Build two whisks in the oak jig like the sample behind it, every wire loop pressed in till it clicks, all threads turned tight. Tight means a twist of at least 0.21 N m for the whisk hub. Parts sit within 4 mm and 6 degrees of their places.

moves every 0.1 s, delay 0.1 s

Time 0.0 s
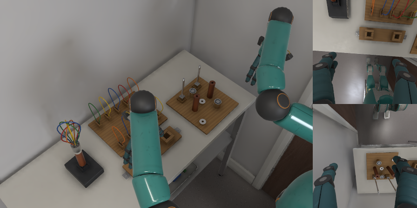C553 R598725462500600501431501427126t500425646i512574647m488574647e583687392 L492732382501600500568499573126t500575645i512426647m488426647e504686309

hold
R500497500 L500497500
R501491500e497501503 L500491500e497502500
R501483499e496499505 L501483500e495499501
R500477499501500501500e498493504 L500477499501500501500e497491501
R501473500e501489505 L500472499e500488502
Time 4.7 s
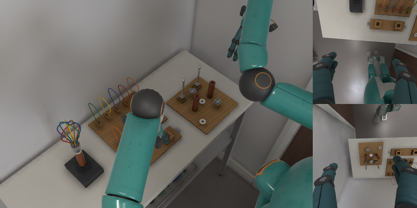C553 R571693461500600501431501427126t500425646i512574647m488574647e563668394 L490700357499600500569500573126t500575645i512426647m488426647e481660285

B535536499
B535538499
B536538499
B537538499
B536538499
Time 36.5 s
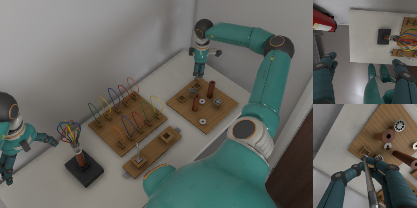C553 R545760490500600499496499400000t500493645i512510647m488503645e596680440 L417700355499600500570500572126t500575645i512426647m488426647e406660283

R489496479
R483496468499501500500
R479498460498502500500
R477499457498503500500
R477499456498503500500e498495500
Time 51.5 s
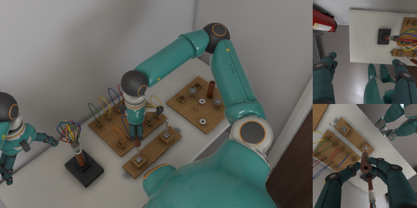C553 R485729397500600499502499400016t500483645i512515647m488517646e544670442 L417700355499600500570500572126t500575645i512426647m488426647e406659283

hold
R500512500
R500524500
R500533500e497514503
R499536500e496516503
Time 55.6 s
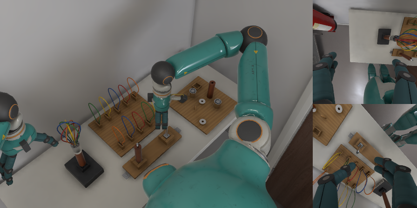C553 R509741422500600499501499400043t500470645i512530647m488530646e580674444 L416700355499600500570500572126t500575645i512426647m488426647e406659283

R536501538
R536503538
R536505538501500499500
R535508537
R534511537
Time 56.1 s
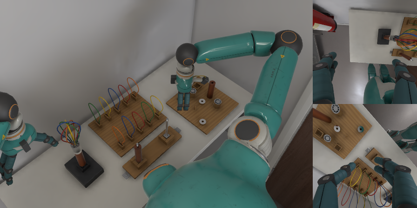C553 R528744442500600499501499400043t500470645i512530647m488530646e601672435 L417700355499600500570500572126t500575645i512426647m488426647e406659283

R535512537
R535512537
R535512537
R534513537
R533512536
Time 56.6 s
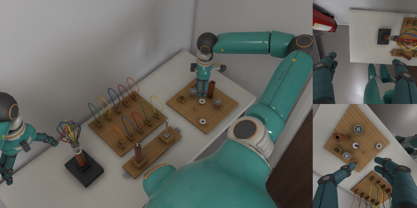C553 R547750462500600499501499400043t500470645i512530647m488530646e610670429 L417700355499600500570500572126t500575645i512426647m488426647e406659283

R531511533
R526509527
R520507521
R514505514
R508503508
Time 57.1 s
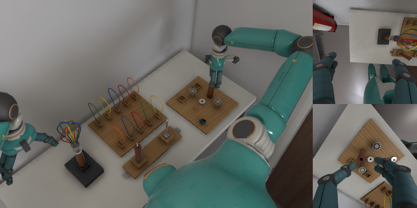C553 R560755476500600499501499400043t500470645i512530647m488530646e611671428 L417700355499600500570500572126t500575645i512426647m488426647e406659283

R503502504
hold
R500500500
hold
hold
R499507500
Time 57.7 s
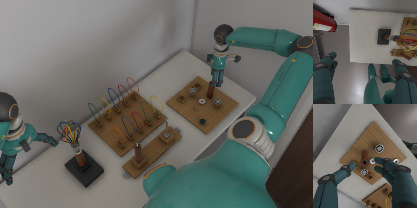C553 R561755477500600499501499400043t500470645i512530647m488530646e611671428 L417700355499600500570500572126t500575645i512426647m488426647e406659283

R498515501
R498517501
R498514500
R500510500
R500507500
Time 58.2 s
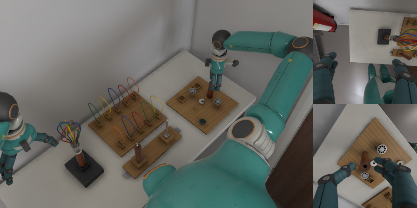C553 R560763477500600499501499400043t500470645i512530647m488530646e610673430 L417700355499600500570500572126t500575645i512426647m488426647e406659283

hold
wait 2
R500500500t500504500i500495500m500496500
hold
Rt500504501i500495500m500496501
Rt500504501i500495500m500496501
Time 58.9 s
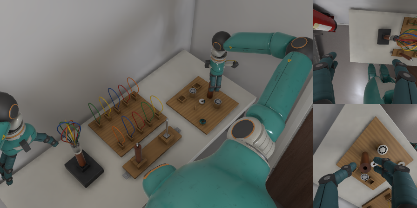C553 R560763477500600499501499400037t500473645i512526647m488527646e609674431 L417700355499600500570500572126t500575645i512426647m488426647e406659283

Rt500505500i500495500m500495500
Rt500506500i500495500m500494500
Rt500506500i500495500m500494500
Rt500505500i500495500m500495500
Rt500506500i500495500m500494500
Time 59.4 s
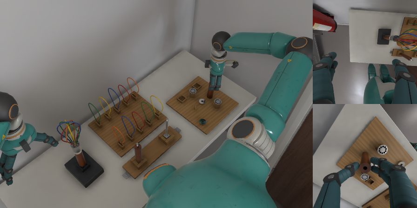C553 R560763477500600499501499400022t500480646i512519647m488520647e609674431 L417700355499600500570500572126t500575645i512426647m488426647e406659283

Rt500501500i500495500m500494500
Rt500503499i500498499m500497499
Rt500510496i500494497m500494497
Rt500517493i500491496m500490496
Rt500518492i500489496m500488495
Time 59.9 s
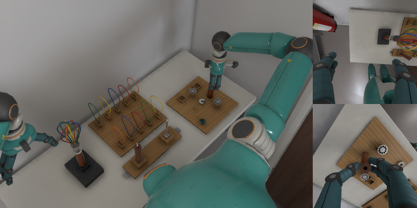C553 R560763477500600499501499400017t500482646i512516646m488517647e609674431 L417700355499600500570500572126t500575645i512426647m488426647e406659283

R500495500i500488496m500487495
R500486500t500516493m500486495
R500478500t500511496i500492498m500490497
R500475500
R497473497
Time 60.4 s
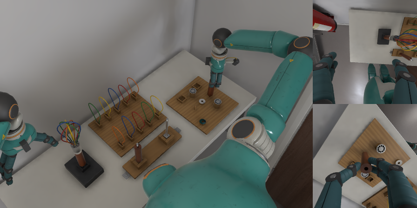C553 R560757477500600499501499400016t500484645i512516646m488518647e611671429 L417700355499600500570500572126t500575645i512426647m488426647e406659283

R492470491i500492497
R483471482
R472477472
R466481466
R464482464
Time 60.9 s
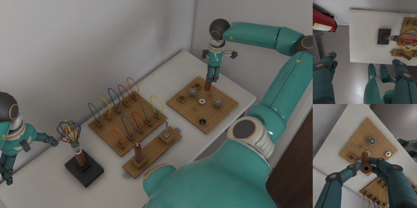C553 R551743467500600500501500400016t500483645i512516646m488518647e611669427 L417700354499600500570500572126t500575645i512426647m488426647e406659283

R464482464
R464483464m500489496
R464483464t500511496
R464482464
R464482464e474501516
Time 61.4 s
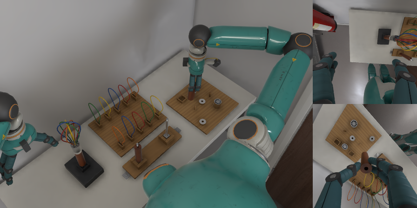C553 R531733448500600500501500400016t500483645i512515646m488518647e603671434 L417700355499600500570500572126t500575645i512426647m488426647e406659283

R465483464
R465483465
R466487466
R470489471
R476494476
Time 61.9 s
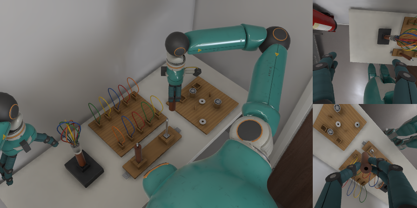C553 R512724429501600500501500400016t500483645i512515646m488517647e584672442 L416700355499600500570500572126t500575645i512426647m488426647e407659282

R484500483
R492505491
R497507497
hold
hold
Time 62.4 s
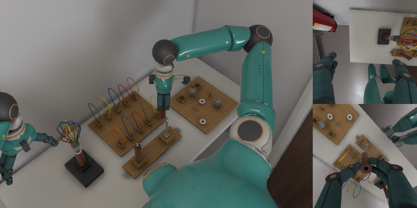C553 R506725423501600500501500400016t500483645i512515646m488517647e578673444 L417700355499600500570500572126t500575645i512426647m488426647e407659282

hold
hold
hold
R506502500499500501500
R512503500
R514502499499500501500
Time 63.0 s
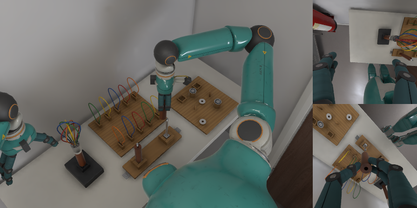C553 R509726423500600499501499400016t500483645i512515646m488517647e581673443 L416700355499600500570500572126t500575645i512426647m488426647e407659282

R512502499
R507503500
R502503500
R499503500
R499503500
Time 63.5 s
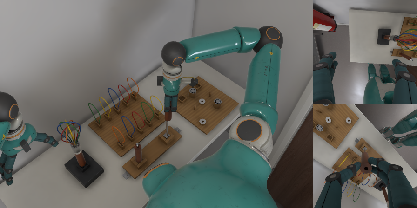C553 R512727423499600498501498400016t500483645i512515646m488517647e585673442 L417700355499600500570500572126t500575645i512426647m488426647e407659282

R500504500e501497500
Rt500513495i500492497m500489496
R500504500t500514494i500491497m500487495
Rt500515494i500494498m500485495
Rm500484494
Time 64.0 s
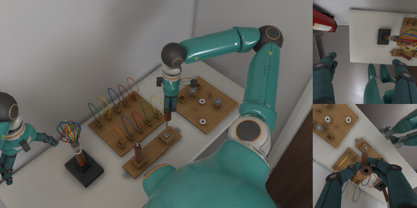C553 R512728423499600498501498400013t500484645i512512645m488518647e585672442 L417700355499600500570500572126t500575645i512426647m488426647e406659283

hold
hold
R500499500
R501497500
R502497501499500501500
R502498501
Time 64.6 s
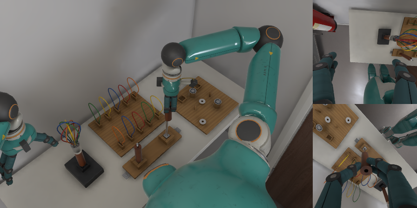C553 R512728423499600498501498400013t500484645i512512645m488518647e586672442 L416700355499600500570500572126t500575645i512426647m488426647e406659283

R502501501
R501503501
R500504500
R500503500
R500504500i500496499
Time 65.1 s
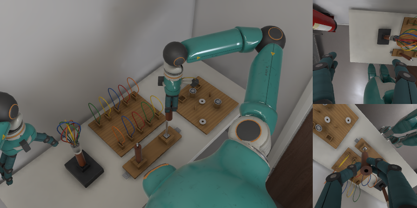C553 R513728423498600497501497400013t500484645i512512645m488518646e587672441 L417700355499600500570500572126t500575645i512426647m488426647e406659283

R500505500
hold
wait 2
R500501500
R500498500
R500498499
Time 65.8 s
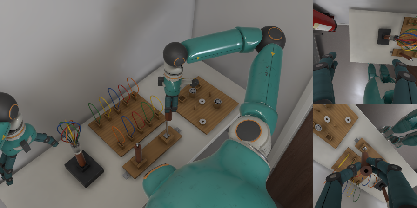C553 R513728423498600497501497400013t500485645i512512645m488518646e586672441 L417700355499600500570500572126t500575645i512426647m488426647e406660283

R501497498500501501500
R501499498
R500502500
R500504500
R500504500
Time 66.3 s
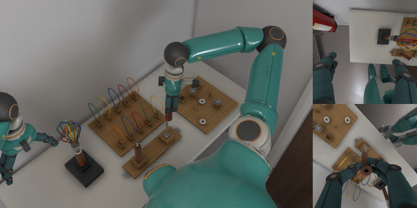C553 R513728423497600497500497400013t500485645i512512645m488518647e587672441 L417700354499600500570500572126t500575645i512426647m488426647e406659283

R500504500
hold
R500504500
hold
hold
R500501500m500483493
